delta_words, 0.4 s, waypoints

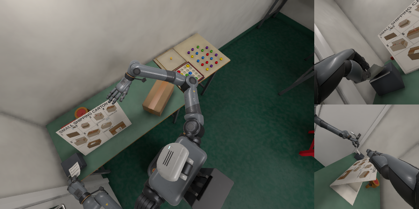R -247 877 441, -20 96 -22, -67 -29 -68, 28, tips 58 103 74, 33 143 96, 6 152 102, -22 144 97. L -550 1040 -66, -59 67 45, 53 74 -41, 0, tips 17 -42 122, 24 -55 124, 6 -54 124, -13 -41 58. Base. Camera 1968, -2 92 40, 100 2 0

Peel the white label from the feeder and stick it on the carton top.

R left 1 down 1 away 1 tipaway 0 open 1t499501500i501501500m500501500r500500500 L right 14 up 50 near 10 tipaway 0t501494498i500504499m500503498r500500500 B500500500
